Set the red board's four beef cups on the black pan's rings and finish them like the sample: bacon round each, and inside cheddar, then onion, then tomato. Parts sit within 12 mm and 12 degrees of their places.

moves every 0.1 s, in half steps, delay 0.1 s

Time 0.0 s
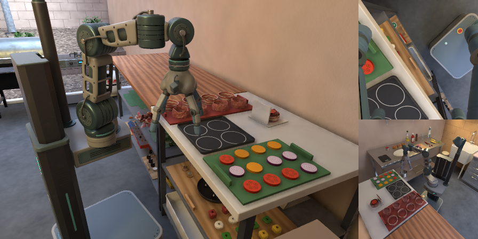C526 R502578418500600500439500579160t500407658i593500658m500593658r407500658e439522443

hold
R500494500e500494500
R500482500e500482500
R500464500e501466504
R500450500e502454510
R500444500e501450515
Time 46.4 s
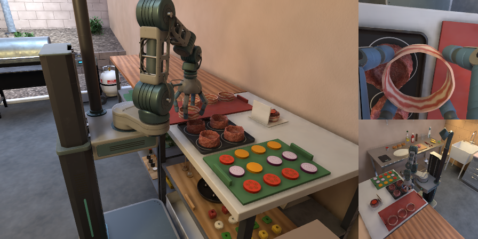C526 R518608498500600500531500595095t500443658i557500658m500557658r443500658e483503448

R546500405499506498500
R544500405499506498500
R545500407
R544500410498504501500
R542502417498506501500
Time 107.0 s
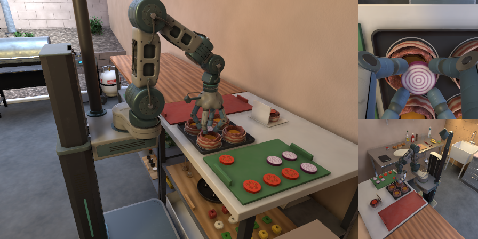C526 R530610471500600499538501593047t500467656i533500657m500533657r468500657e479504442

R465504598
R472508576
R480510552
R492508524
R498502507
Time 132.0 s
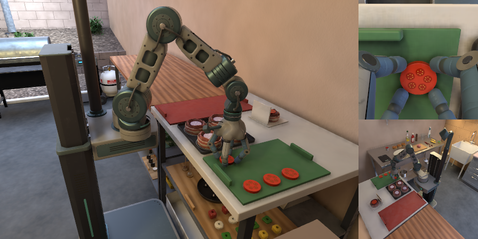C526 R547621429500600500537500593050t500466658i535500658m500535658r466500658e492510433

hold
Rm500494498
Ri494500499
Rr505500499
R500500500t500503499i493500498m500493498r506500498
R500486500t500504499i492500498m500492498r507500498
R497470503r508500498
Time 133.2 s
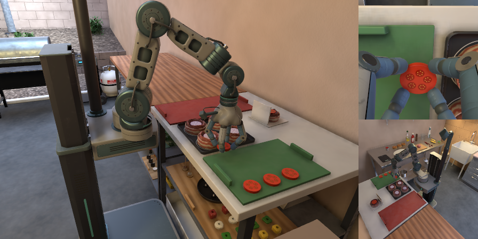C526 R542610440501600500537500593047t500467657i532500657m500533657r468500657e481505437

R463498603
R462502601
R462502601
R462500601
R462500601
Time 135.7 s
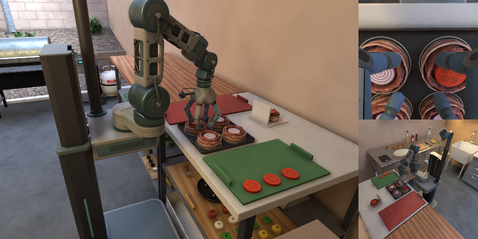C526 R530609473500600500539500592072t500455657i545500657m500545657r455500658e478504442

R540500394
R540498394497502499500e508506480
R538500395497504499500e515508476
R538500393
R540500394499504498500
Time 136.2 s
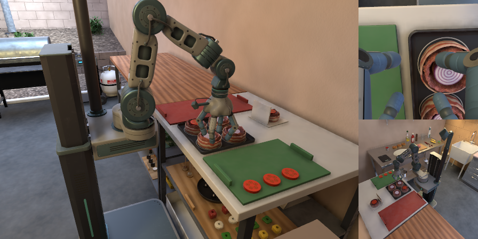C526 R540609444500600500541500591072t500454657i545500657m500545657r455500658e481505436

R541500396
R538500395497504499500
R538500395
R540500394500504500500
R541502396
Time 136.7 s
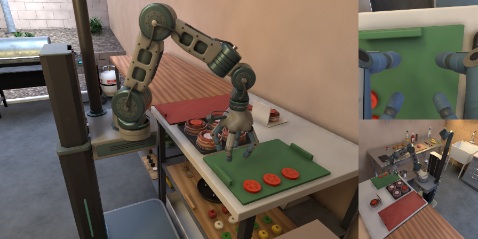C526 R551609416500600500543500590072t500454657i545500657m500545657r455500658e491510428

R538510399497502499500
R534520411497502499500
R525530440
R514536469
R507524491
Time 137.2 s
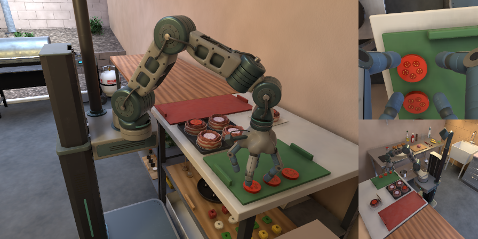C526 R560614394499600501545500589072t500454657i545500657m500545657r455500658e502517419

hold
hold
hold
hold
R500516500500502500500r501500500
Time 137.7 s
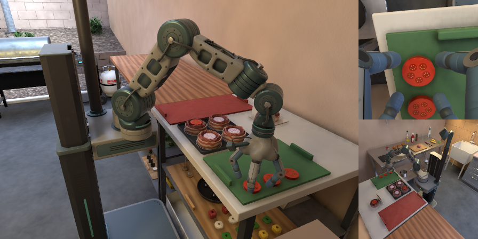C526 R560616393500600500545500589072t500454657i545500657m500545657r455500658e502517419

R500530500t500503500i495500500m500495500r506500499e504514492
R500528500i497500500m500497500r502500500
R498518501i496500499m500496499r505500499
Rt500500501i501500500m500501500r500500501
Rt500501500i500500501m500500501r499500500
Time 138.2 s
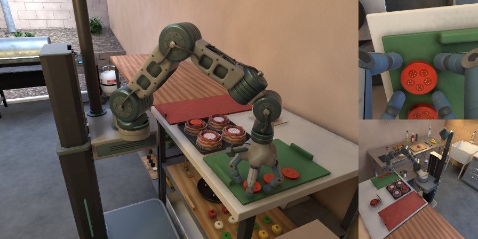C526 R560621393500600500546500589066t500457657i542500657m500542657r459500657e503519418

Ri501500501m500501501
Rr498500500
Rt500506500i494500500m500495500r506500500
Rt500512500i488500500m500488500r511500500
Rt500511500i488500500r512500500
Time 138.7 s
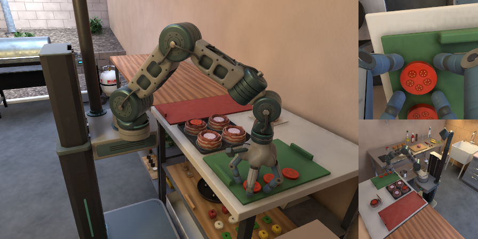C526 R560621393500600500546500589056t500463657i538500658m500539657r462500657e503519417

Rt500502499i496500499m500496499r503500499
Rt500503499i494500498m500493498r506500498
Rt500503498
Rt500505499i493500498m500493498r507500498
Rm500493498
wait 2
R500488500t500505498i491500497m500491497r508500497
R499472503r509500497
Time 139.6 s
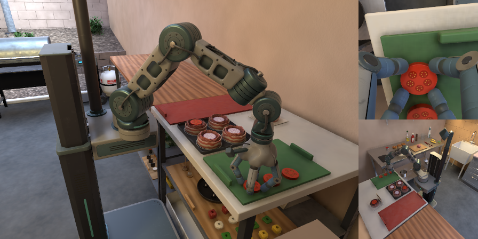C526 R560621394500600500546500589047t500468657i533500657m500534657r467500657e503519418

R494452519m500491497
R486444539500498500500
R477456566500496500500
R469476586
R467490597500498500500
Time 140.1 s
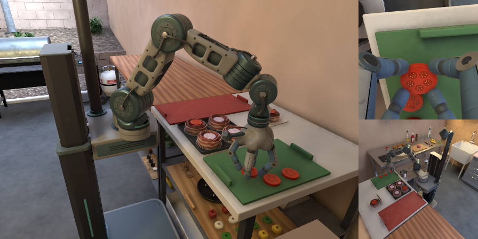C526 R556610404500600500544500590045t500469656i532500657m500533657r468500657e494511425

R466496600500496500500
R465500598501496502500
R465500598501496502500
R465500598503496501500
R465500598503496501500
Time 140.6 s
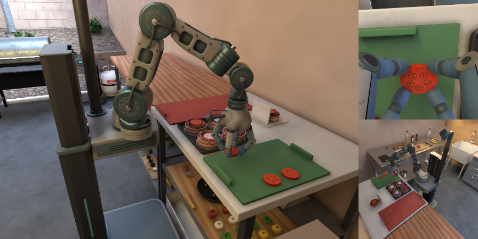C526 R547610430500600499541501591045t500469656i532500657m500532657r468500656e485506435

R467500597501496502500
R467502597501496502500
R468502593
R470504583502498499500
R478508563
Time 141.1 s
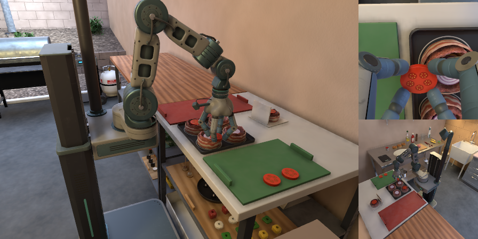C526 R538610455500600499539501592044t500469656i532500656m500532657r469500656e480504440

R486510543501498502500
R493508522
hold
R498500501
hold
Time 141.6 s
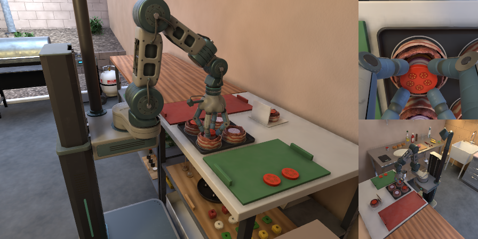C526 R535612462500600499538501592044t500469656i532500656m500532657r469500656e481504442

Rt500503499i495500498m500494498r505500498
Rt500501500i498500500m500498500r502500500
R502502499t500499500i501500500m500501500r499500500
Rt500497500i503500500m500503500r497500500
R500502500t500495500i505500500m500505500r495500500
R500494500t500488500i512500500m500512500r488500500
R501486497t500489501r489500501
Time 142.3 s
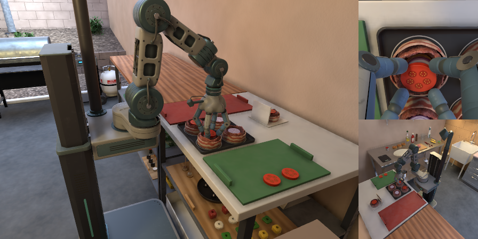C526 R535612462500600500538500592052t500465656i536500657m500536657r465500657e481504442

R514486480
R531490457i503500501
R546496434e519510487
R556498420t500499500r499500500
R558500413
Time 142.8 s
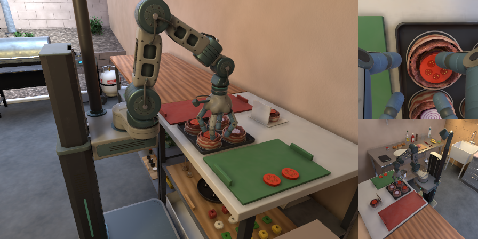C526 R542610452499600500538500592072t500455657i545500658m500546657r455500657e485506439

R562500412
R562500412
R562500412499500498500
R562500412
R562500412
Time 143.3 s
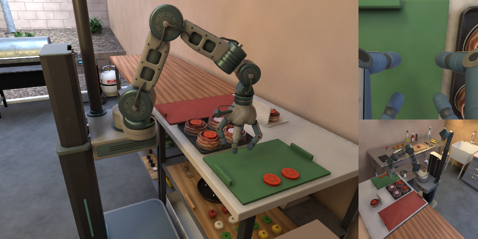C526 R559609429499600500538500593072t500454657i545500658m500546657r455500657e498510433

R562500412
R562502414
R560512419e553542464
R553522428e549546465
R533532450
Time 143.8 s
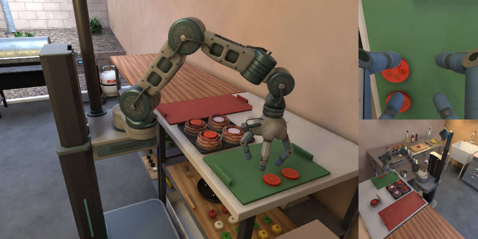C526 R575611406499600500538500593072t500454657i545500658m500546657r455500657e512520424

R519534476
R509522495
hold
hold
hold
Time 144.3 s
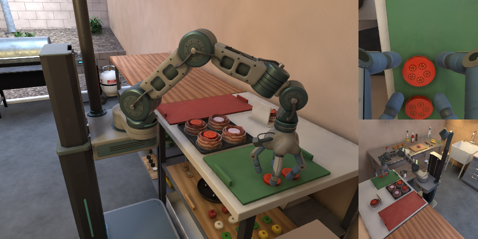C526 R579616401500600500538500593072t500454657i545500658m500546657r455500657e516524422

R498514501t500503500i497500499m500497500r503500500
R498528501i494500499m500496500r505500499
R500528500i498500500m500497501r502500500
R500518500t500502499i496500499m500497499r504500499
Rt500501500i501500500m500500501r499500500
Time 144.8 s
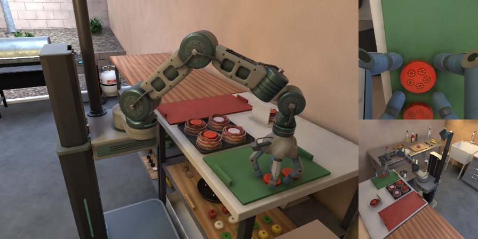C526 R579621401500600500538500593066t500457657i542500657m500543657r458500657e517525422

hold
R500502500t500499501i502500501m500501501r499500501
hold
Rt500505500i495500500m500494500r505500500
Rt500512500i488500500m500488500r512500500
Rt500512500r512500500
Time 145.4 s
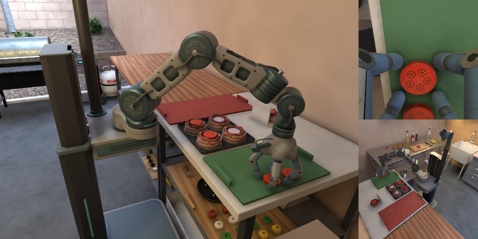C526 R579621401500600500538500593061t500460657i540500657m500540658r460500658e517525422

Rt500503499i495500499m500495499r505500499
Rt500503498i494500497m500493497r506500497
Rm500492497r506500497
Ri494500498m500493498
hold
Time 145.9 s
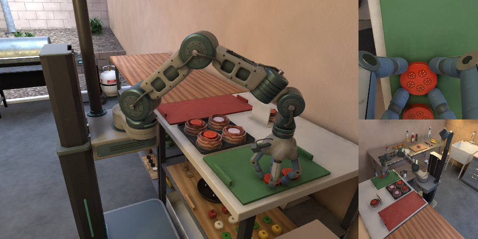C526 R579621401500600500538500593048t500467657i534500657m500534657r467500657e517525422

hold
R498486501t500504499i493500498m500491498r507500498
R498468505i492500498m500491497
R494448525r508500498
R487442552t500504499
R481458581
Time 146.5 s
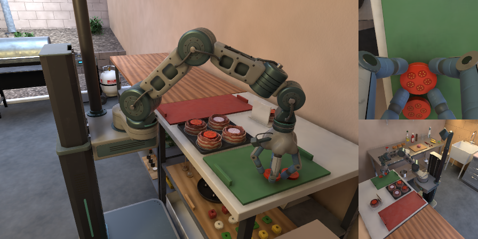C526 R578614405500600500538500592047t500467657i533500657m500533657r467500657e513520425

R474480599
R473494608
R471498608
R473500608e475484537
R474500609
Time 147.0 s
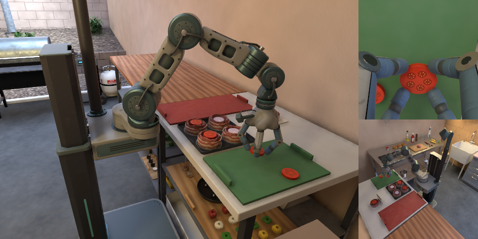C526 R570610431500600499538501592046t500468657i532500657m500533657r468500657e505512437

R473500608
R474500609
R471500608
R471500608
R473500608
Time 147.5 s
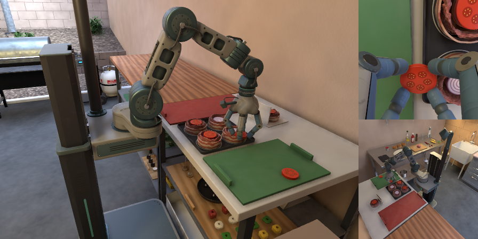C526 R563610460500600499538500592045t500468656i532500657m500532656r469500657e501509447

R473500608i494499498r506499498
R473500608i494499498r506499498
R473500608i494499498r506499498
R474502605i494499498r506499498
R475504596i494499498r506499498e507508536
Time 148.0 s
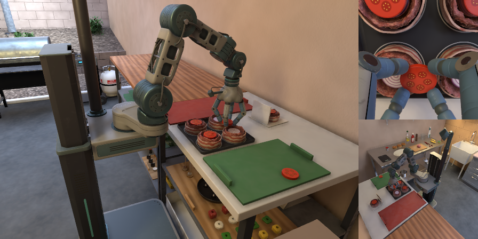C526 R555610489500600499538500592045t500468656i532500657m500532656r469500657e502508458

R480508573i494499498r506499498
R485510548i494499498r506499498
R494508525i494499498r506499498
Ri494499498r506499498
R499500498502498499500i494499498r506499498
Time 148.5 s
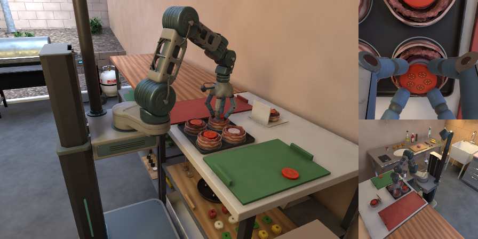C526 R551612503500600499538501593045t500468656i532500657m500532656r469500657e503510464

R501500497i494499498r506499498
Ri494499498r506499498
Ri494499498r506499498
Ri494499498r506499498
Rt500502499i497499499m500497499r503499499
Rt500499500i501500500m500501500r499500500
R500502500t500498500i502500500m500502500r498500500
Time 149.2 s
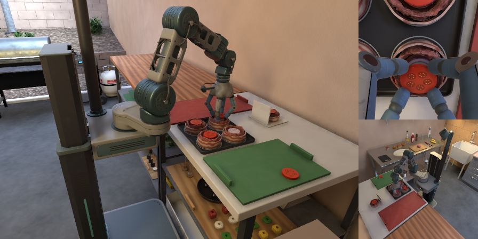C526 R551612503500600500537500593045t500468656i532500657m500532656r468500657e503510463

Rt500496500i504500500m500504500r496500500
R500498500t500489500i511500500m500511500r488500500
R500490500t500489501i511500501m500510501
R506486487m500508501
R518488462
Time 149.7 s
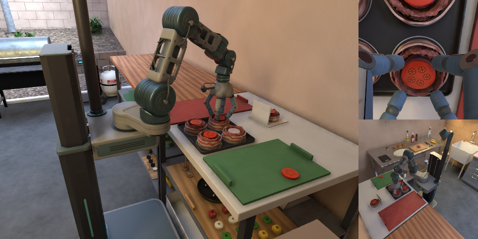C526 R551611503500600500537500593067t500457657i542500657m500543657r457500657e503509463

R531492433i502500500
R541496413t500499500r499500501
R546500403i501500500m500501500
R549500399
R550500397
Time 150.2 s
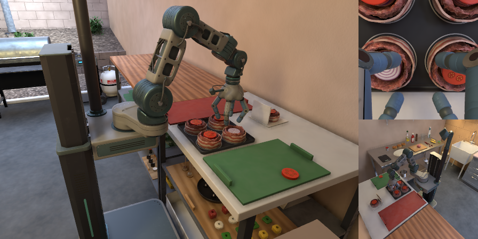C526 R561609483500600500537500593071t500455657i545500657m500545657r455500658e505510454

R548500398
R548500398
R548500398
R548500398
R548500398e529524462
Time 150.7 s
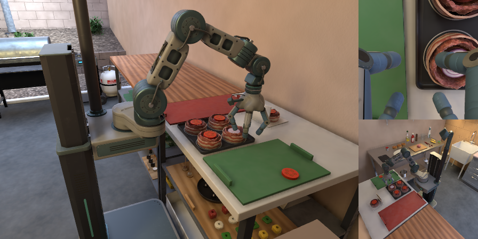C526 R574609455500600501537500593072t500455657i545500657m500545657r455500658e511513445

R548500398e530530459
R548500398
R549500399
R549500401
R547506402
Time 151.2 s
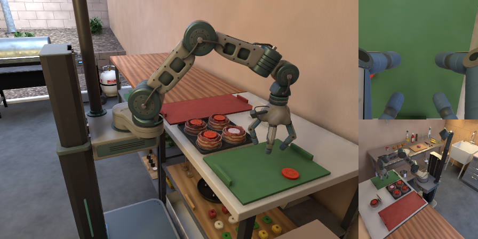C526 R588609428500600501537499593072t500455657i545500657m500545657r455500658e521522434

R546516405
R537526425
R522536456
R510530481497502499500
R502514495
